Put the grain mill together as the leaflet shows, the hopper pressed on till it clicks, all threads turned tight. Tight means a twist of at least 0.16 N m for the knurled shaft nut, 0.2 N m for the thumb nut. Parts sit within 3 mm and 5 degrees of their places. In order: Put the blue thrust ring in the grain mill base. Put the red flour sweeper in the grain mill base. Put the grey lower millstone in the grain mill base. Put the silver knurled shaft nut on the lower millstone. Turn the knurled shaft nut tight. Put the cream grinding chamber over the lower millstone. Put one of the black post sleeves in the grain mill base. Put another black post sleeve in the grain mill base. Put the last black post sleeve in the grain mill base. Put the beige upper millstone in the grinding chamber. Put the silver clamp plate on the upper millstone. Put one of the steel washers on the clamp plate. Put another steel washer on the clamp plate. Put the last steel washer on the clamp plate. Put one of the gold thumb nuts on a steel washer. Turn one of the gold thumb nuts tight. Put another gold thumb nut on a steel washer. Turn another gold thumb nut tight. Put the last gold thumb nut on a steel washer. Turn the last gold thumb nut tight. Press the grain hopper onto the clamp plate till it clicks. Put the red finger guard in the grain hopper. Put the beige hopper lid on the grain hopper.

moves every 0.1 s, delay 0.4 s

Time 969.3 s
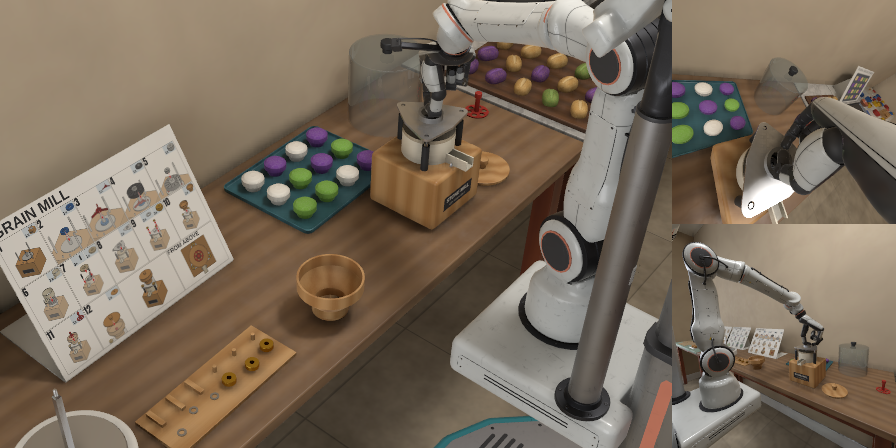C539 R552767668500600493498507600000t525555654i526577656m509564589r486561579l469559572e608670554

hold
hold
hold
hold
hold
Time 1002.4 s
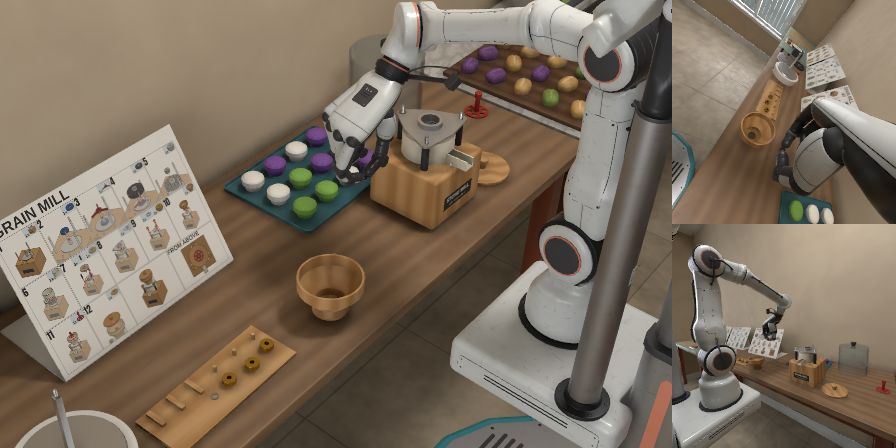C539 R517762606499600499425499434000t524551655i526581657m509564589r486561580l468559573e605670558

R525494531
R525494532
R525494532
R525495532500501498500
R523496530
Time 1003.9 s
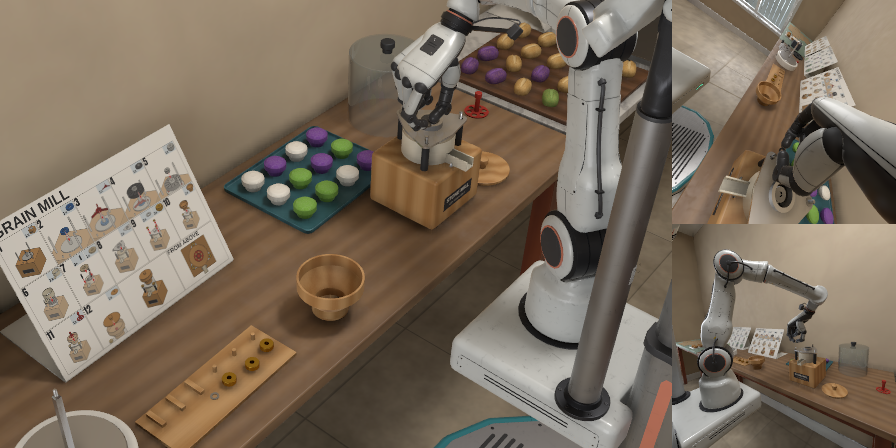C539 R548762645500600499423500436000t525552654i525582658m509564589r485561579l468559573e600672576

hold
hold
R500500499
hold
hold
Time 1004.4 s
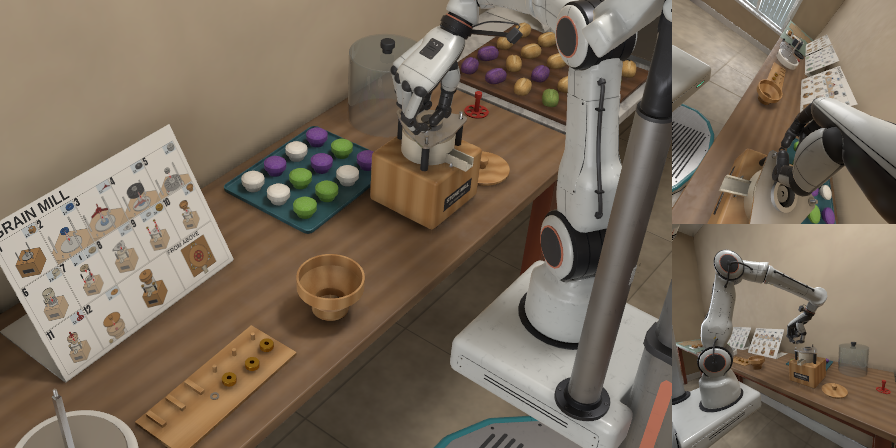C539 R548763645500600499423500436000t525552654i526582658m509563593r486560583l469558575e600672576

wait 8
R499506500
R499512500500500501500
R499514499
R500511499
R501509499
R501509500t499502500i500497499r500500501l501500501
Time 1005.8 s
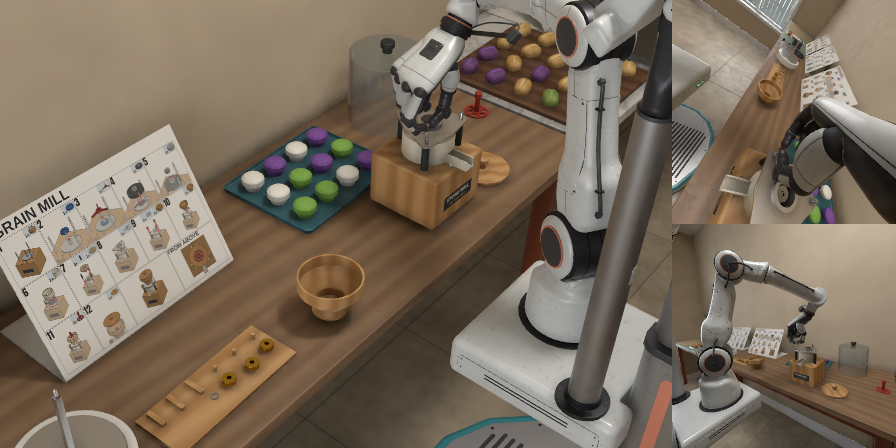C539 R547765645500600499423500436000t525552654i526582658m509563594r486559583l469557576e600673577

R500507500i500498499
R500505500i500497499m500500499r500501500l501501500
R500503499501500500500t500503499m500500498r500501498l500501498
Rt501504498i501497499m500500497r500501497l500501497
Rt501505497i501496498m500501497r500501497l500501497
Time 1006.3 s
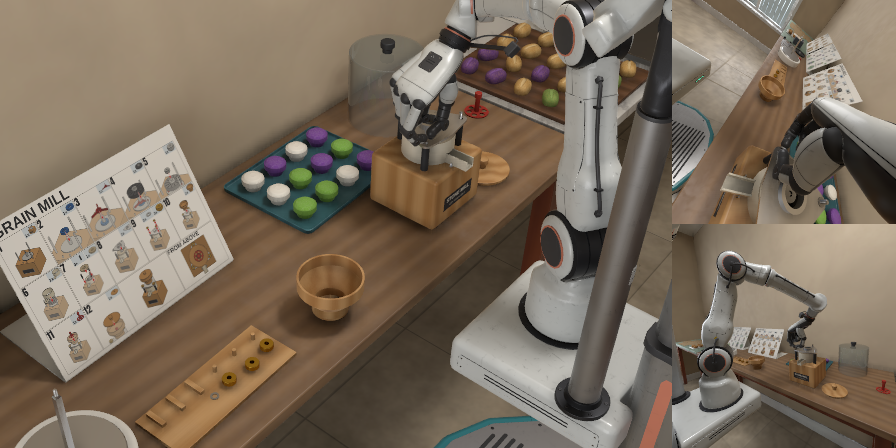C539 R547770645500600499423499436000t525554654i526579656m509563594r486559584l469557576e599673578

Rm500501497r499501497
Rt501504498
Rt500502500i500498500m500499500r500500501
Rt500499500i500501500m500499502l500499501
Rt500499500
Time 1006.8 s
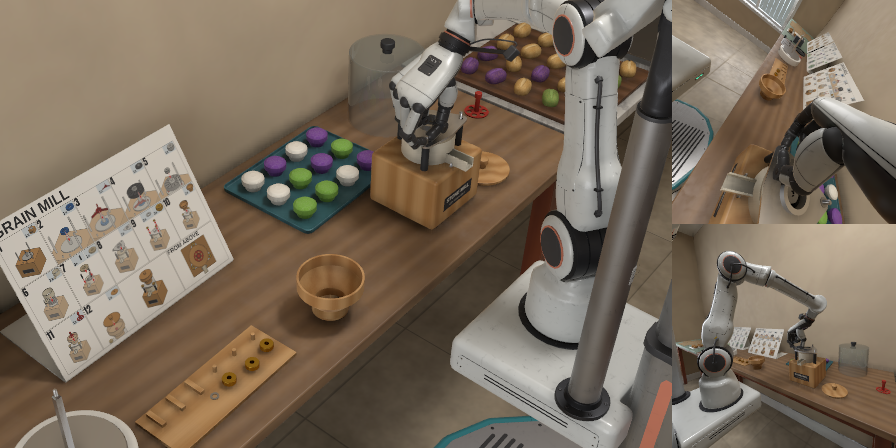C539 R547771645500600500423500436000t524554654i526579656m510564591r486560581l469559573e599673578

Rt500498500i500502500
Rt500498500i500503500
Rt500496500i499504500
Rt500497500i499504500
Rt500499500i500502500
Ri500501500m500499503r500499502l501500502
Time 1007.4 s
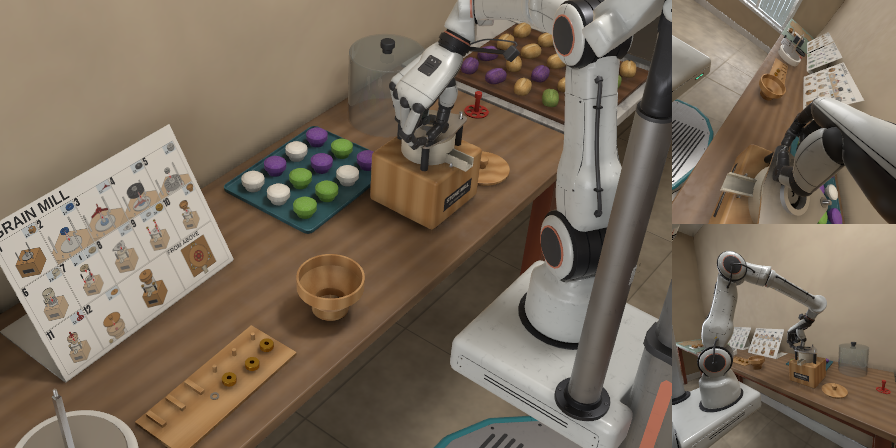C539 R547771645500600500423500436000t524551654i526581656m510563591r486560581l468558574e599673578

R501499500t500500501m500499508r500498506l501500504
R501494500m499500509r500500506l501499504
R501487500t500499500m499500508r500500505
R500483499m500499505r500500503l501497505
R500482499m500500503r500500503
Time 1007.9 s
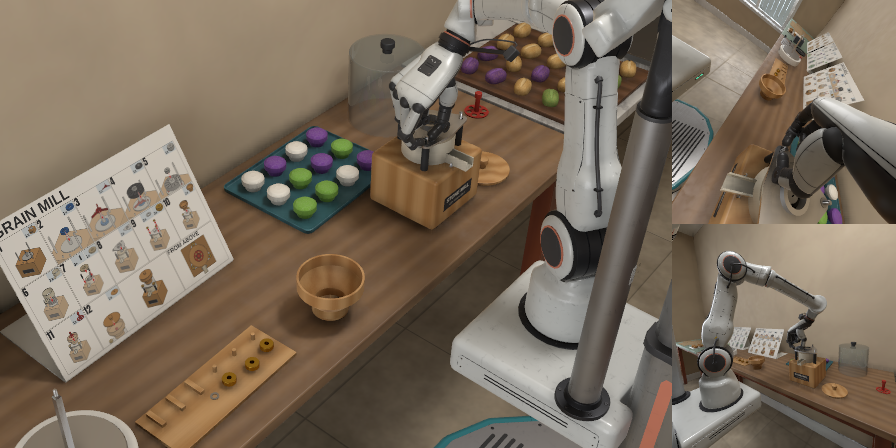C539 R547771645500600500423500436003t524549654i526585656m510562593r486560583l469558575e599673578

R500488500m500500503r500500503l501499504
Rr500499502
Rr500499502l500501502
hold
R501499499t500498500i499502500r500499501
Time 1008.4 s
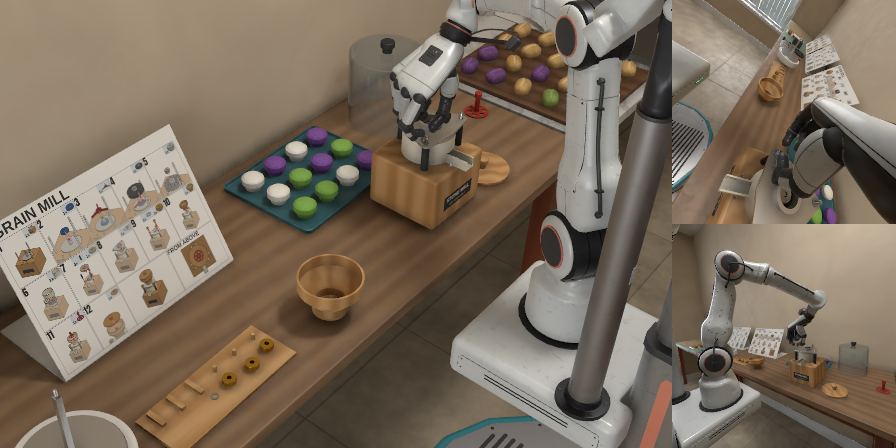C539 R547764645500600500423500436004t524548654i526585656m509561604r486559590l470555582e600672576

R501499499500503500500t500496500i499504500r500499501
R500499499500506500500
R500499499500507500500
R501500499500508500500
R501500500500509500500
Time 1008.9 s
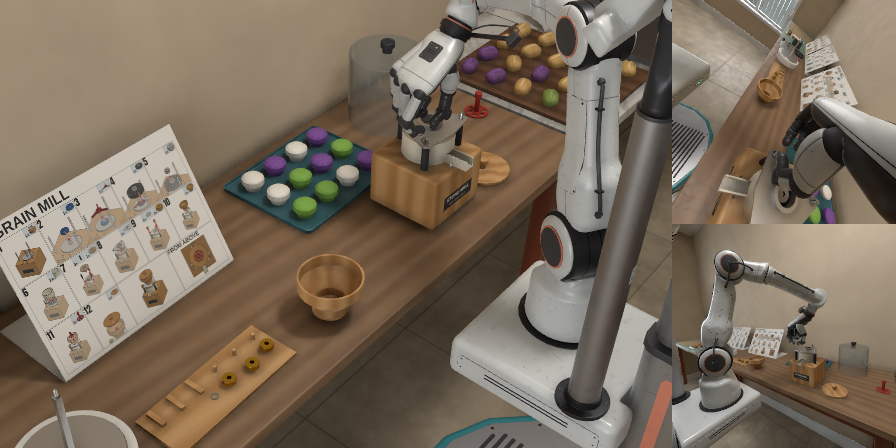C539 R547764645500600500422500437007t524546654i525587656m509561606r486558593l470556584e600672576

R501499500500510501500
R501499499500509501500
R501500499501509500500
R500499499501509500500
R500499499500509500500
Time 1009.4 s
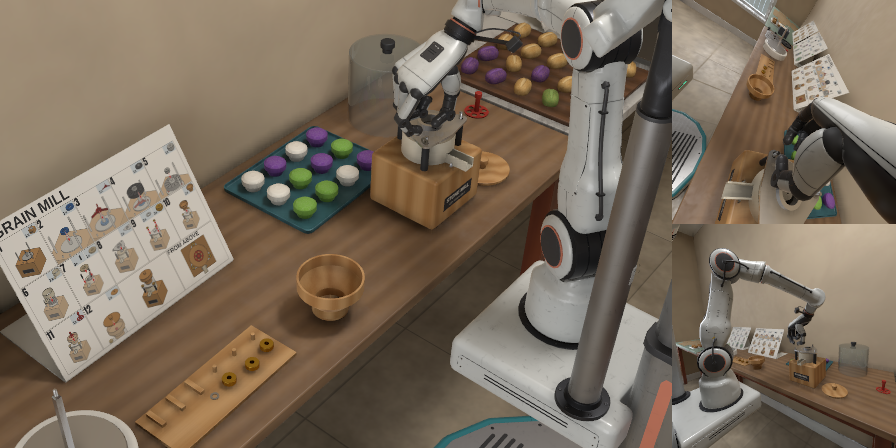C539 R547764645500600499414500449010t524544654i525589656m509561606r486557594l470556584e601672573

R501500500500509500500
R501500500501509500500
R501499499501509501500
R500499499500509501500
R500499499500509500500
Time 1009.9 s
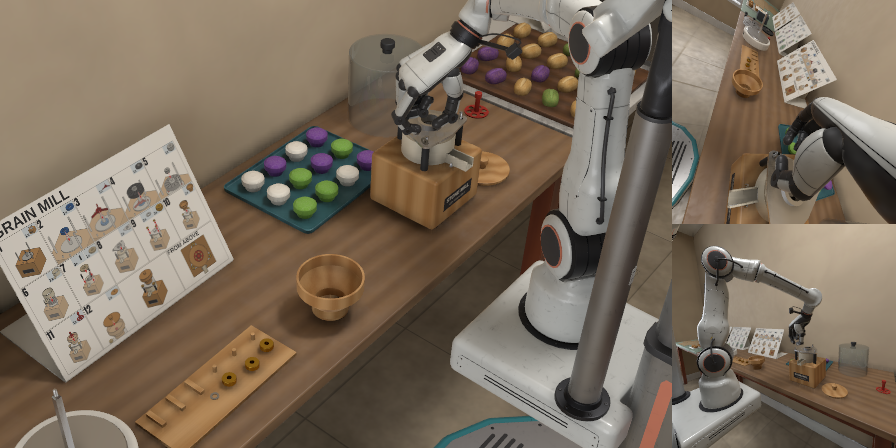C539 R547764645500600499406500465010t524544654i525589656m509561606r486557594l470556584e603671568

R501500499500509500500
R501499499501509500500
R500499500501509500500
R500499499501509500500
R500500499500509500500
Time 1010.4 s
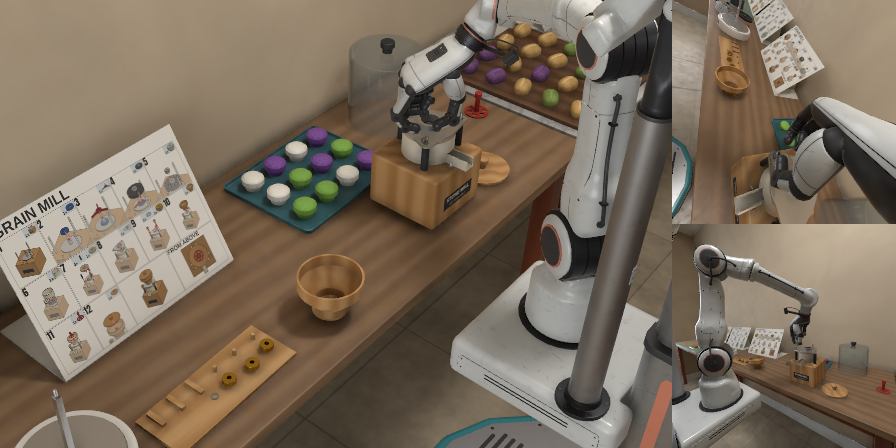C539 R547764645500600499401500483010t524544654i525589656m509561606r486557594l470556584e605670561

R501500499500509500500
R501499500501509501500
R501499500501509501500
R500499500500509500500
R500500499500509500500
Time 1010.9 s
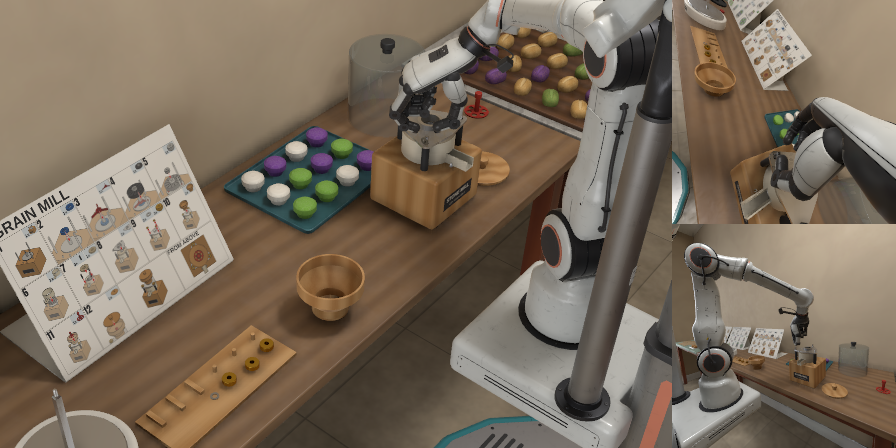C539 R547764645500600499400500501010t524544654i525589656m509561606r486557594l470556584e607670555

R500500499501509500500
R501499499501509500500
R501499500500509500500
R500499500500509500500
R500500500500508500500
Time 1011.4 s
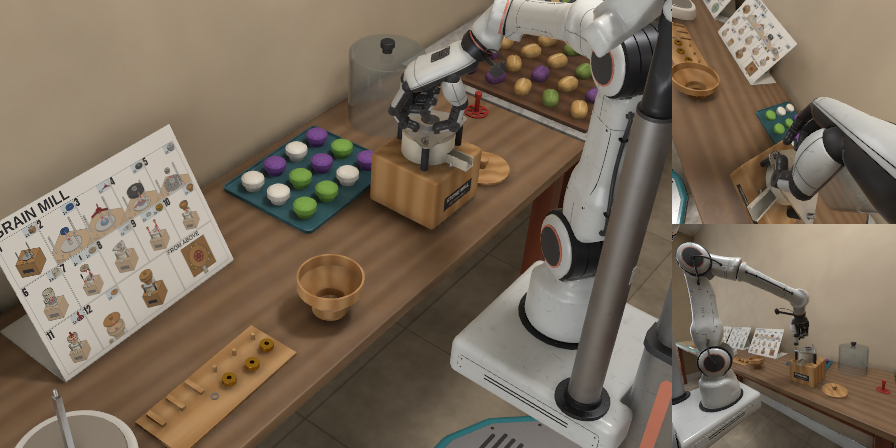C539 R547764645500600500402500518010t524544654i525589656m509561606r486557594l470556584e608670550

R500500499501508500500
R500499499501509500500
R500499499500509500500
R501499500500509500500
R501500500500509500500
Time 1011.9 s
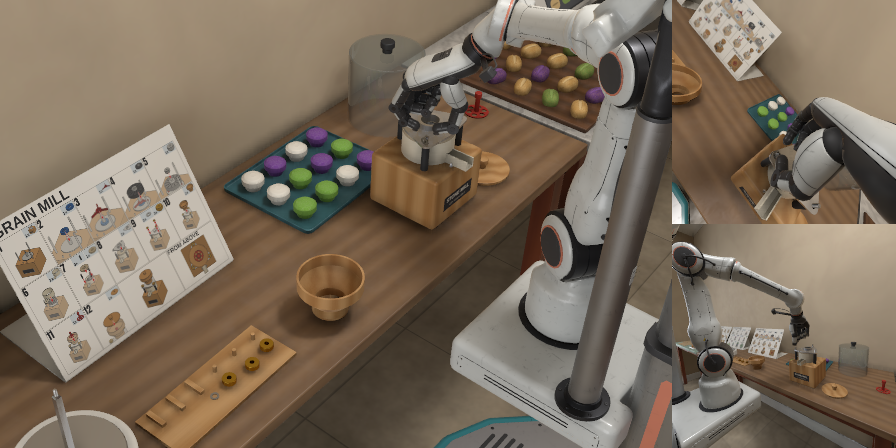C539 R547764645500600499406500534010t524544654i525589656m509561606r486557594l470556584e610671545

R500500500501509500500
R500500499501509500500
R500500499500509500500
R501500500500509500500
R500500500500509500500
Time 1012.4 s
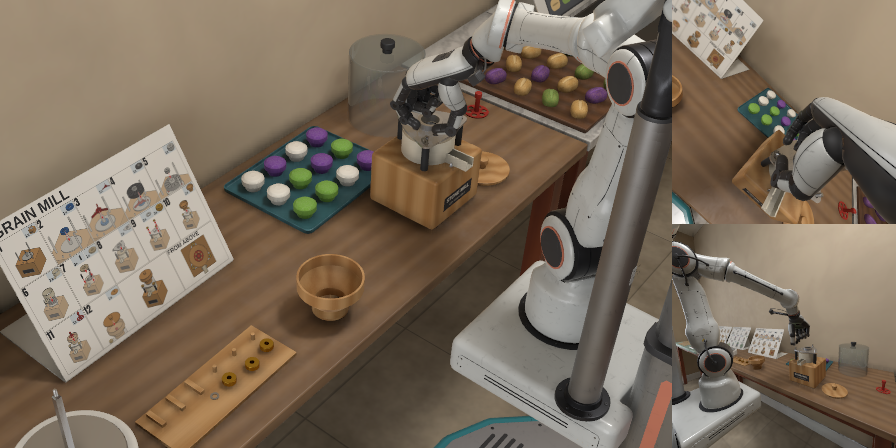C539 R547764645500600499413500550010t524544654i525589656m509561606r486557594l470556584e612672540

R500501500501508500500
R500502500501506500500
R500502500500504500500
hold
hold
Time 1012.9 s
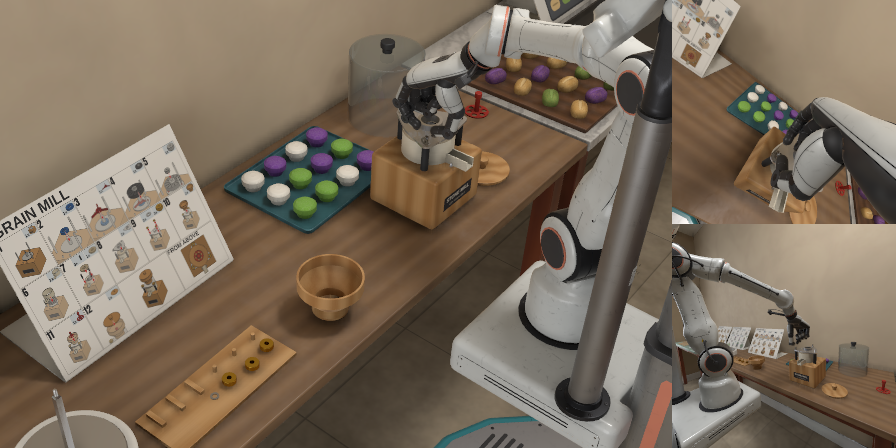C539 R547765645500600500423500564010t524544654i525589656m509561606r486557594l470556584e615672536

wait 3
R501502499500502499500
R501505498500503499500
R501507498500503499500
R500507499501503500500
R500508500501502500500
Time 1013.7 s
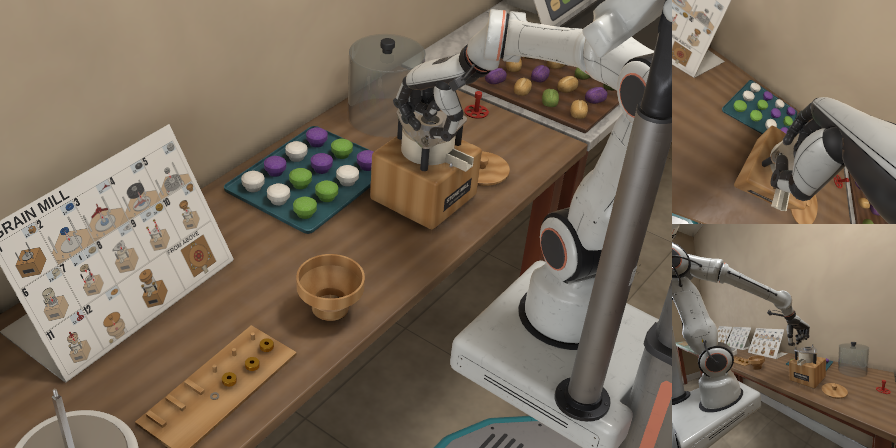C539 R547765645500600500426500567010t524544654i525589656m509561606r486557594l470556584e615673536

R501508500500501500500
R501507500
R500505500
R500503500
hold
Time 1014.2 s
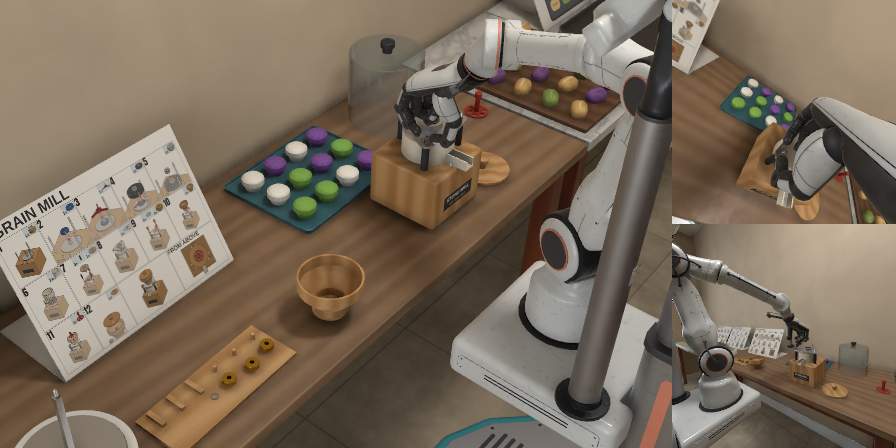C539 R548769644501600500429500571010t524544654i525589656m509561606r486557594l470556584e616673536

hold
hold
hold
hold
hold
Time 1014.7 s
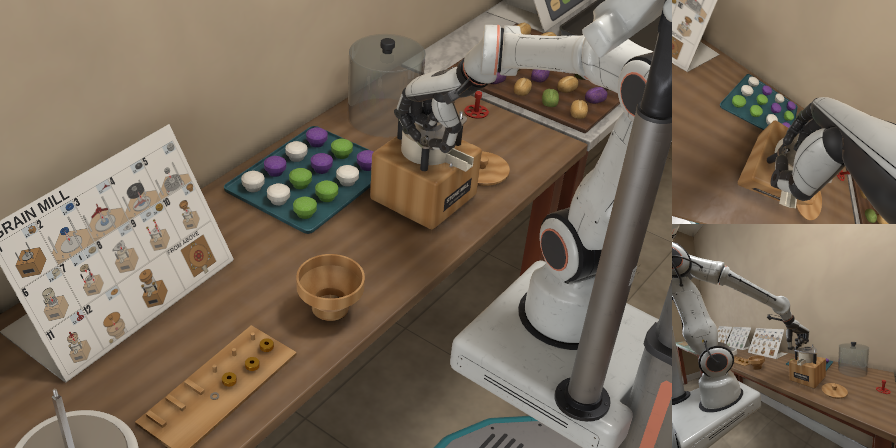C539 R548771644501600500429501571010t524544654i525589656m509561606r486557594l470556584e616673537

Rt500507500i500495500
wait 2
Ri500495500
Rt500501500
Rt500497500i500499500
Rt501500499i501498498m500501498r500500498l501500498
Rm500499495r500500496l501500496
Rt500503499i500497499m500500495r500500496
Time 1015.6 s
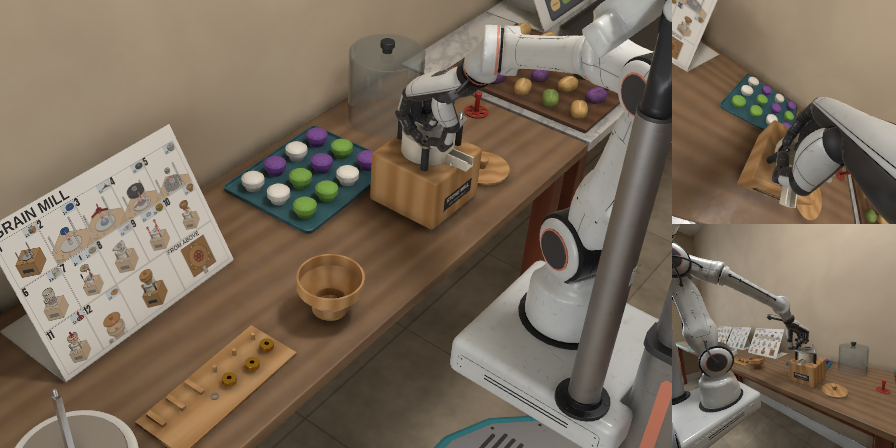C539 R548771644501600500429501571001t524551654i525585657m509561605r486557594l470556584e616673536

Rm500500495r500500496l501501496
Rm500500496r500500496l500501497
Rm500500496r499501496l500501497
Rt501503499m500501497l500501497
R500498500m500501497r499502498
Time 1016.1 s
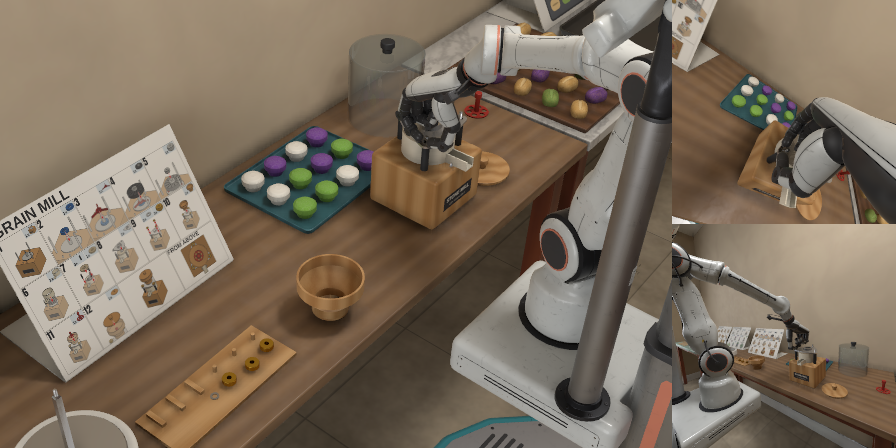C539 R548771644501600500429501571001t524550654i526582656m509561600r486557590l470556581e616673536

R500495500r500502498
R500491500i500497499
R500488500
R501488501501499499500
R502491504502498499500t500502500
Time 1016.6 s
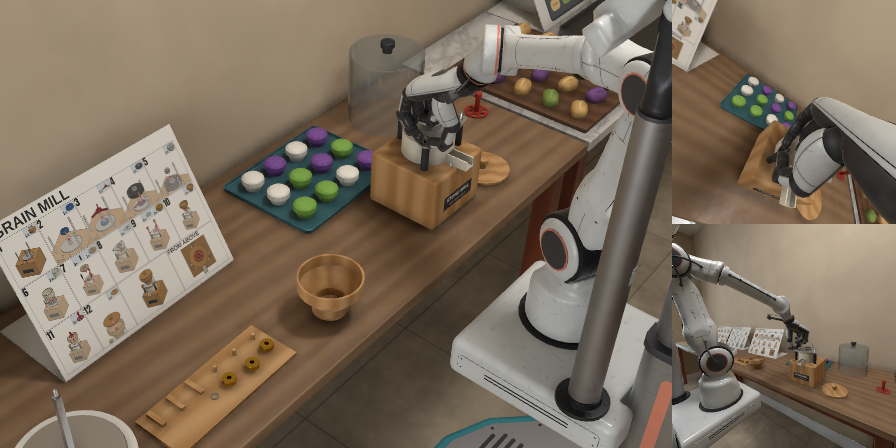C539 R548771644501600500429501571000t525551654i526582656m509562595r486559585l469558576e616673536

R502496507502496498500
R503499511504494497500
R503500513505493497500
R504500514505493497500
R503501511506493496500
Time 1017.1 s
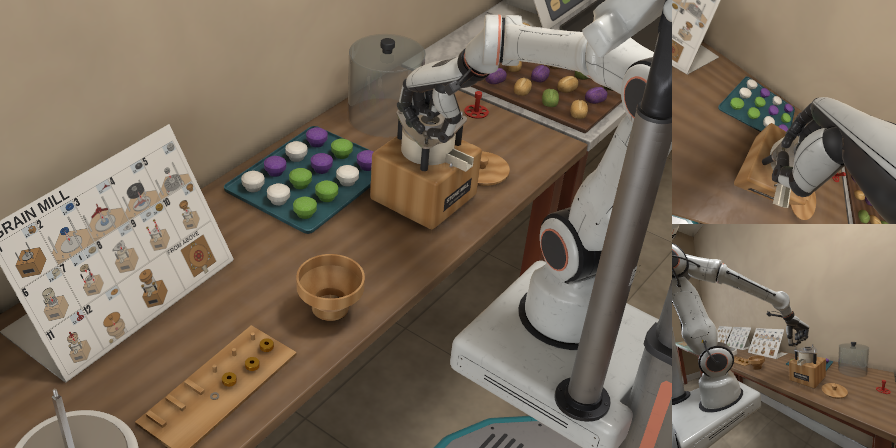C539 R548766645502600502428500569000t525551654i526581656m509562594r486559584l470558576e616673535

R502501506507492496500
R501501503507491496500
R500501501508489495500
R499502499509488494500
R500502499509488495500
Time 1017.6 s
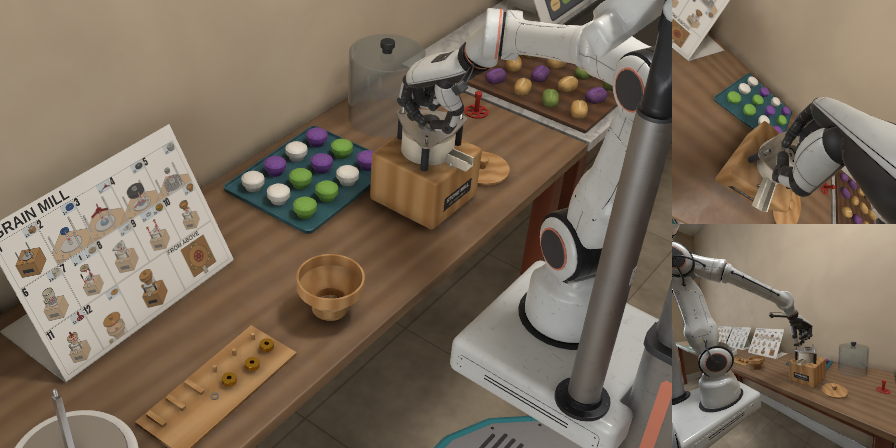C539 R550766652508599512419499559000t525551654i526581656m509562594r486559584l470558576e614672538

R500502499508490496500
R501501499506492496500
R501504499504494497500
R500507500
R500509500
